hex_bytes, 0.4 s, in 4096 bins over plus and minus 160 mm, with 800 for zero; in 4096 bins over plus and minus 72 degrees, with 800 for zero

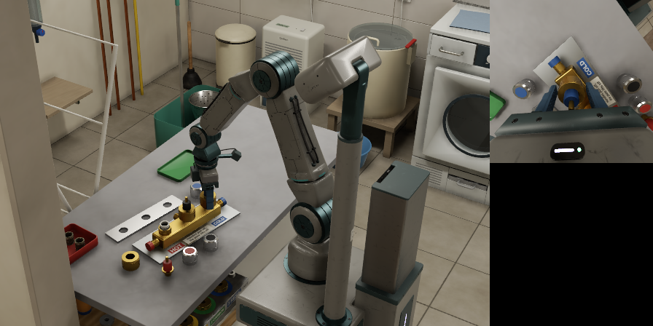R -106 1320 1815, 1 100 -1, 23 -1 -97, 56. Base. Camera 1387, 0 55 84, 100 0 0

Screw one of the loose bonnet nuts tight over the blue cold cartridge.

8017FE7FF8078042727CC800800800
